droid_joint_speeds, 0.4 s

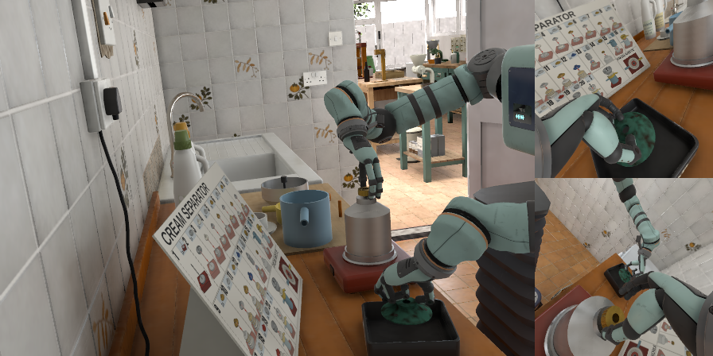R joints 61 29 -42 94 111 -95 3, 437 9 194, 0 0 -100, -2 100 0, 56, tips 12 2 104, 20 71 105, 5 71 105. L joints 28 63 -35 98 101 -58 20, 460 263 65, -18 -32 -93, -91 42 3, 18, tips 14 -18 91, 14 -59 92, 5 -38 53. Torso joints 377. Base. Camera 747 1065 502, -9 -97 -23, -99 12 -10

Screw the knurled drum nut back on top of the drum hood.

[0.02, -0.08, -0.04, 0.04, -0.08, 0.03, 0.08, 0.30, 0.002, 0.005, 0.003, 0.000, 0.000, 0.000, 0.000, 0.002, 0.000, 0.00, 0.00, 0.00, 0.00, 0.01, 0.00, -0.01, 0.97, 0.000, 0.000, 0.000, 0.000, 0.000, 0.000, 0.000, 0.000, 0.000, -0.001, 0.000, 0.000, 0.000]
